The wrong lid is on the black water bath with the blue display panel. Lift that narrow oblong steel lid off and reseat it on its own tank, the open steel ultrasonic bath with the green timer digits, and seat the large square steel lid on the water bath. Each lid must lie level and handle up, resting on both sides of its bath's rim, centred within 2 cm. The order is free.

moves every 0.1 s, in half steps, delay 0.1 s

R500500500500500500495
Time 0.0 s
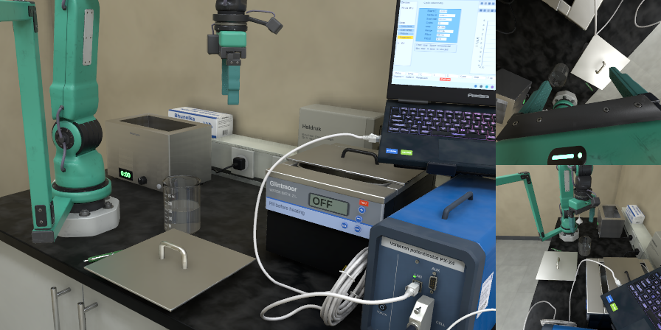C516 R490539503500600500514500401110

R509502503499504498500
R528506510498512497485
R554514520498522494500
R578520527499532491489
R597524534499540488500
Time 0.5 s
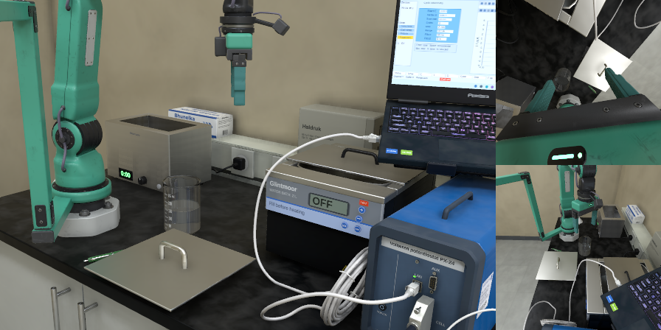C516 R496540505502600499506499400086

R606526538501544487490
R610526540501544487500
R610526540503546486489
R611526541504546485500
R611528541506546484490
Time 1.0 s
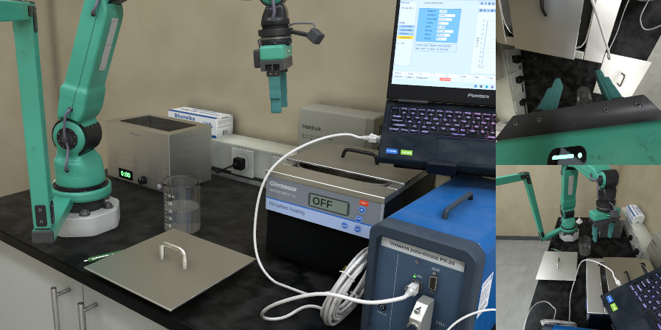C516 R518545512511599498474501403063

R609528541506544484500
R606526540507544486495
R594522536507538486500
R578518530507530488500
R552512521504520492500
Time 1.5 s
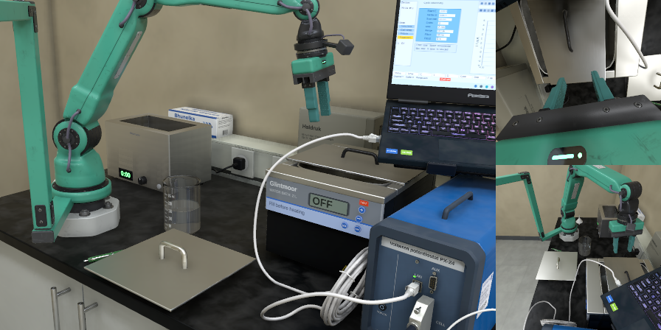C516 R540551520520598498446509416048

hold
hold
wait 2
R502502499
R513512491
R526524481
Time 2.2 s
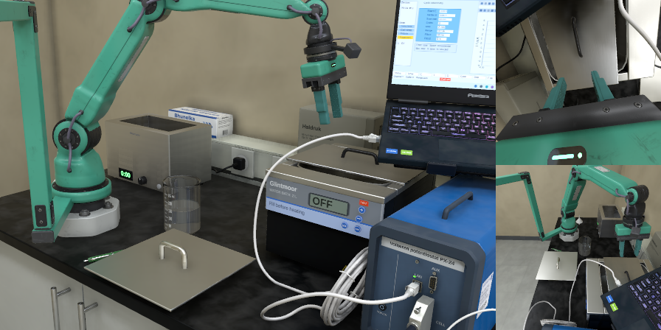C516 R546552522522597498441512420048

R543540467498502501500
R552552459499502503500
R552562459
R545564466
R532556476
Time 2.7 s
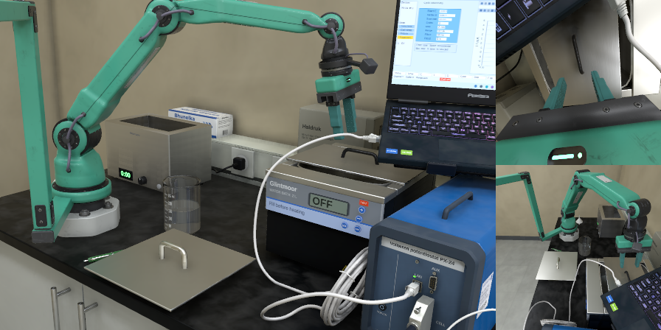C516 R555562515521598497440511421048

R521546484
R511528491500500500500
hold
hold
R500500500500500500460
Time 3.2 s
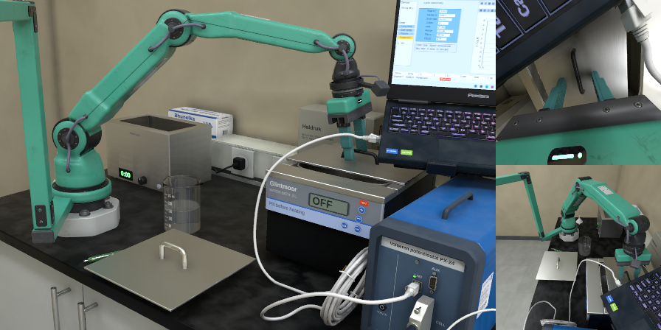C516 R558569512521598497440510421048

R500500500500500500460
R500500500500500500460
R500500500500500500462
hold
hold
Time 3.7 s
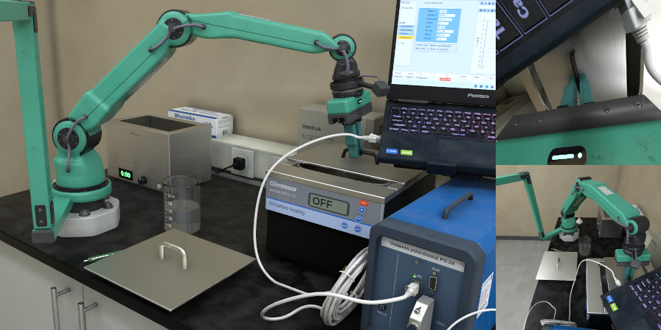C516 R558569512521598497440510421007

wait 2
R495480503
R486462512
R459454532
R430462554502500499500
R403474571
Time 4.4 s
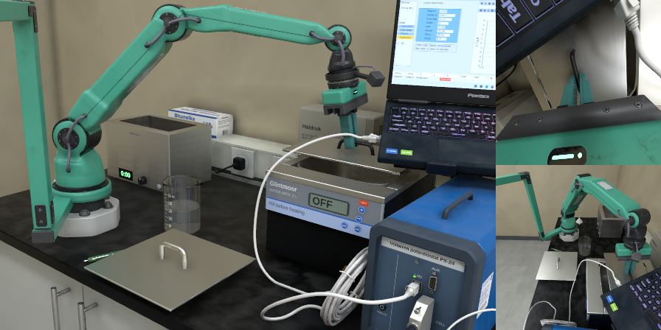C516 R554564516521598497440511421007

R391482582503500501500
R386488585
R384490586504500502500
R385490588504500502500
R385490588504500502500
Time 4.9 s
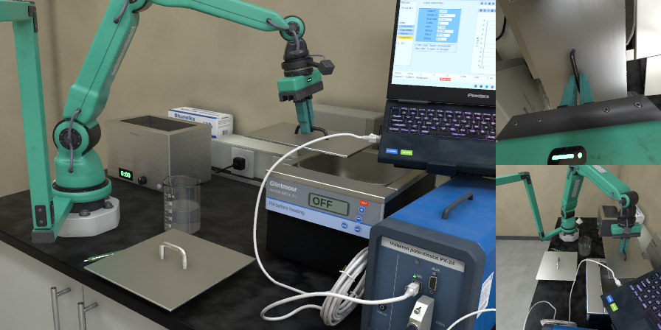C516 R531561532521598500440513421007

R388490591504498502500
R389490593505498504500
R390492594505498504500
R392492598506500506500
R391494601504500507500
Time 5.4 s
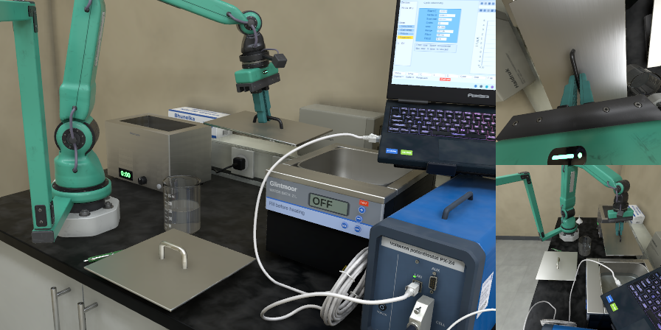C516 R508559552519598503441514421007

R394494604504498507500
R395494606503498508500
R396494604504498509500
R396494604504498509500
R395494606503498508500
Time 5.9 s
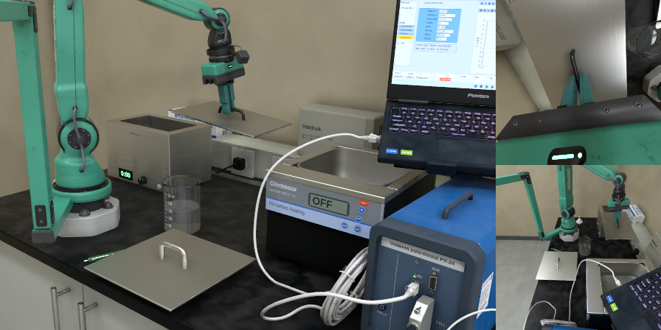C516 R484558575513599507441513421007

R392496605503498508500
R392498605503498508500
R390500602501500509500
R389502600
R386504597502500506500
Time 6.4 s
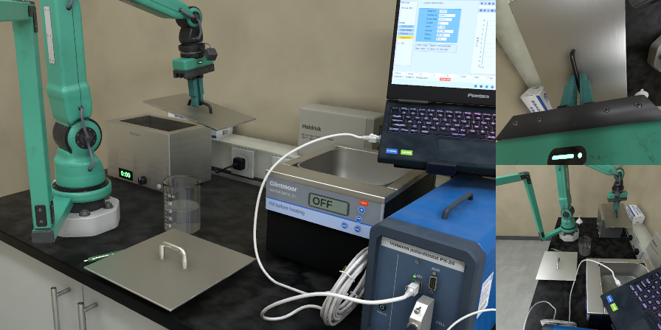C516 R464558594508599508440511420007

R385508595502498506500
R386510592
R390510587502500503500
R405508575502500503500
R425506557
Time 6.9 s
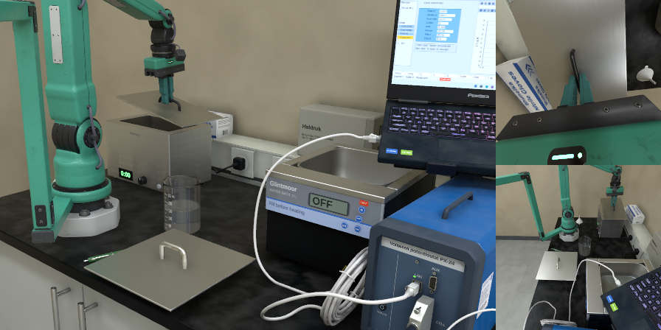C516 R440560613505599509440510420007

R452504536
hold
hold
hold
R501498502500500500500
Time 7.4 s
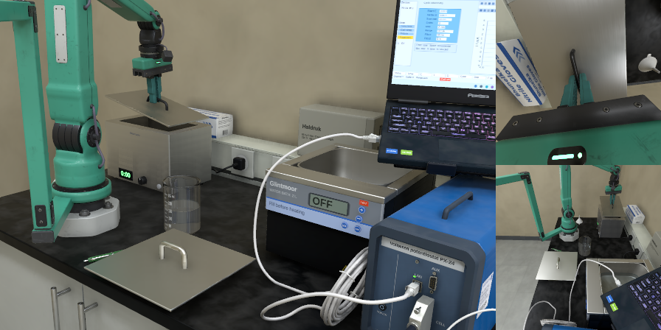C516 R433561618504599510440510420007

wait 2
R500514500
R501528502
R498538501
R498538501
R497536502
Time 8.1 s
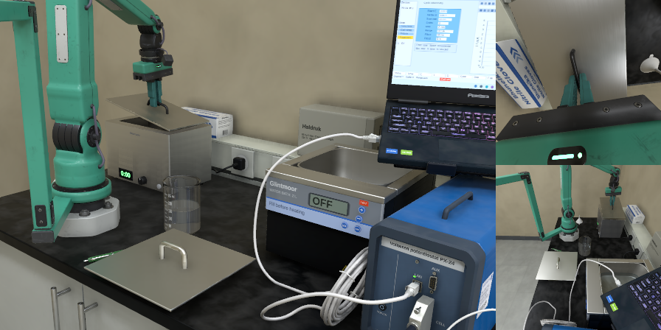C516 R433564619503599510440510420007

R495534503
R493532504
R493530504
hold
hold
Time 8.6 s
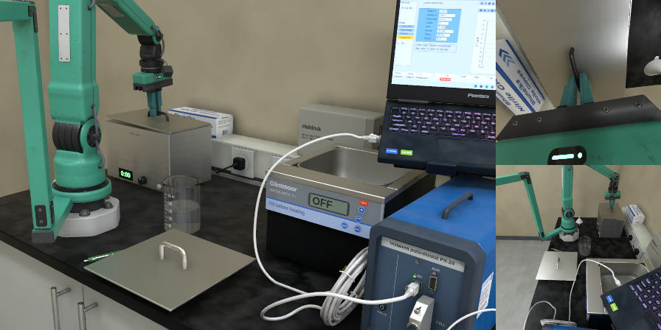C516 R432572619503599510441510420007

R496504501
hold
hold
R497502499500500500525
R498500501
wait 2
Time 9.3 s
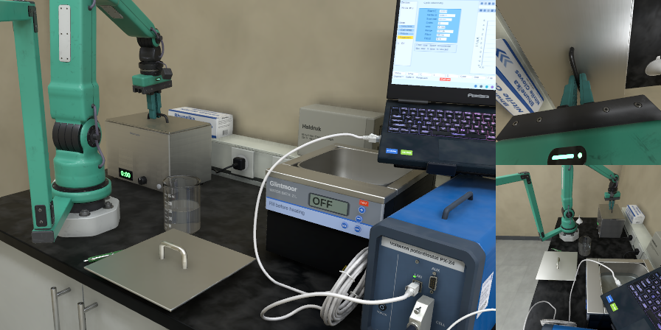C516 R432573619503599510441510420012

hold
hold
hold
R499474498500500500505
R502450496500500500512
R519426482
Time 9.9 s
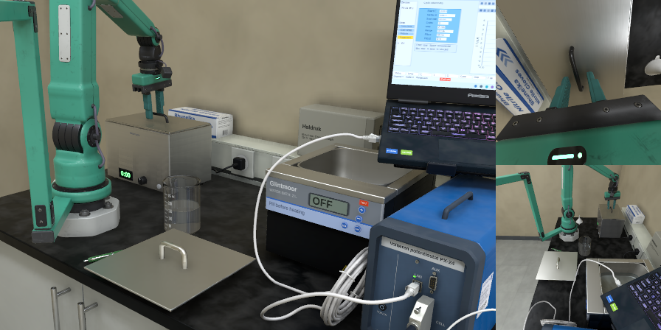C516 R432571619503599510441510420033

R542422465499500498503
R568442440501500497500
R588466423499500496500
R599488411499500496500
R603498406497500495500
